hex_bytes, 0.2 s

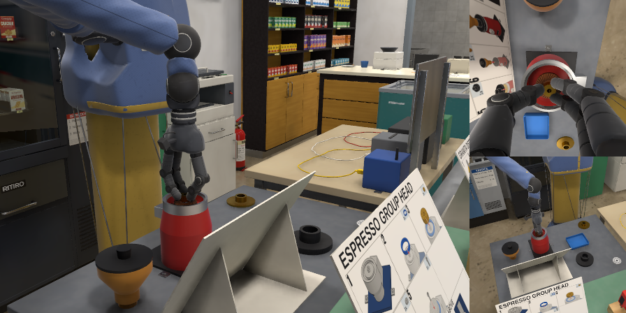R -122 398 1066, 0 100 1, -80 -1 60, 10, tips 0 -18 176, 15 14 177, -15 15 177. Base. Camera 588, 0 28 96, 100 0 0

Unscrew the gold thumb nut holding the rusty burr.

7FA80D80080282033DFFF800800800800800800800800800800800800
